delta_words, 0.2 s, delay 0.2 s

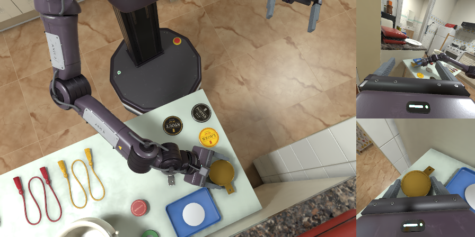R 132 918 59, 77 61 -16, -29 12 -95, 82. L 292 655 435, -22 7 -97, -96 -20 21, 110. Camera 1713, 0 97 25, 100 0 0

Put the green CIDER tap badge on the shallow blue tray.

R right 1 down 17 away 4 tipnear 7 ccw 6 tipleft 1 close 12 L right 0 tipaway 0
